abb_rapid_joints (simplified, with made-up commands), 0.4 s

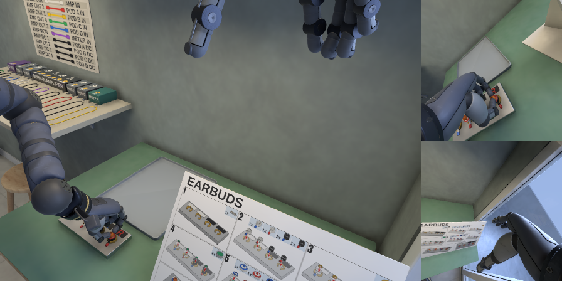R joints 120 33 -75 104 87 -103 69, 480 -100 582, 0 0 -100, 100 0 0, 96, tips 15 -12 123, 21 106 124, 4 106 125, -13 107 122, -28 104 102. L joints 22 57 -81 129 -4 -90 114, 320 252 33, 0 0 -100, -83 -56 0, 1, tips 19 -34 107, 18 -56 108, 7 -45 63, -10 -43 56, -22 -42 51. Torso joints 779. Base. Camera 350 -301 618, 35 80 -49, 93 -37 6
T_ROB_R: MoveAbsJ [120.2,33.5,-74.6,103.7,87.1,-102.6,69.2], v10, fine, tool0;
T_ROB_R: g_MoveTo 96.0;
T_ROB_R: Set_thumb [15.0,-12.0,123.1];
T_ROB_R: Set_index [21.1,105.6,124.2];
T_ROB_R: Set_middle [4.0,106.3,125.3];
T_ROB_R: Set_ring [-12.5,106.7,121.6];
T_ROB_R: Set_little [-28.2,104.4,102.2];
T_ROB_L: MoveAbsJ [22.2,57.3,-81.4,128.7,-3.8,-90.4,114.5], v10, fine, tool0;
T_ROB_L: g_MoveTo 1.1;
T_ROB_L: Set_thumb [18.5,-34.5,106.7];
T_ROB_L: Set_index [18.4,-56.5,108.3];
T_ROB_L: Set_middle [6.5,-44.7,62.5];
T_ROB_L: Set_ring [-10.0,-43.5,55.7];
T_ROB_L: Set_little [-22.1,-42.1,51.1];
Set_torso [779.4];
Set_base [0.0,0.0,0.0];

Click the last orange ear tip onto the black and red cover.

T_ROB_L: g_MoveTo 3.6;
T_ROB_L: Set_thumb [18.5,-32.4,106.6];
T_ROB_L: Set_index [18.5,-58.6,108.4];
T_ROB_L: Set_middle [6.5,-44.8,62.4];
T_ROB_L: Set_ring [-10.0,-43.7,55.4];
T_ROB_L: Set_little [-21.8,-42.1,51.1];
Set_base [0.0,0.1,0.0];
